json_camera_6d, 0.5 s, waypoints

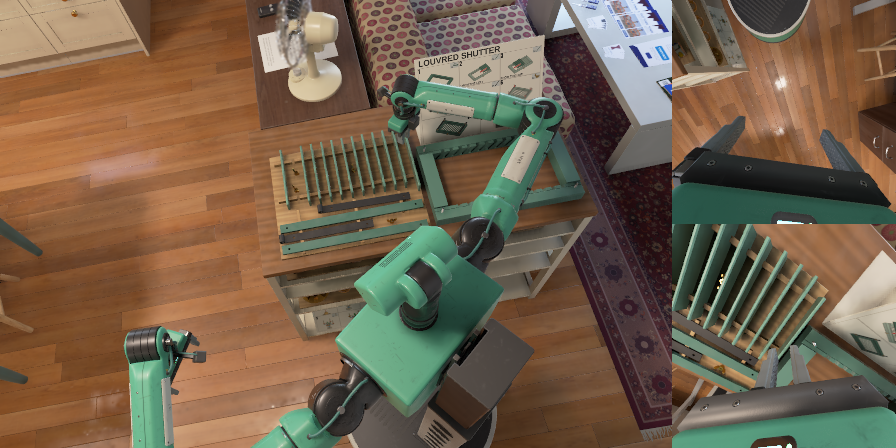R 214 -275 1642, 10 47 88, 59 -74 33, 19. L -368 344 1255, 10 45 89, -30 86 -41, 110. Base. Camera 1504, -10 -46 -88
{"right": {"position": [0.214, -0.275, 1.642], "rotation": [-0.801, -0.486, 0.349, 0.591, -0.736, 0.330], "gripper": 0.019}, "left": {"position": [-0.368, 0.344, 1.255], "rotation": [0.948, 0.227, -0.223, -0.303, 0.861, -0.408], "gripper": 0.110}, "base": [0.000, 0.000, 0.000]}

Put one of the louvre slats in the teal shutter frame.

{"right": {"position": [0.244, -0.284, 1.699], "rotation": [-0.180, -0.861, 0.475, 0.979, -0.202, 0.004], "gripper": 0.019}, "left": {"position": [-0.368, 0.345, 1.255], "rotation": [0.950, 0.220, -0.221, -0.296, 0.860, -0.416], "gripper": 0.110}, "base": [0.000, 0.000, 0.001]}
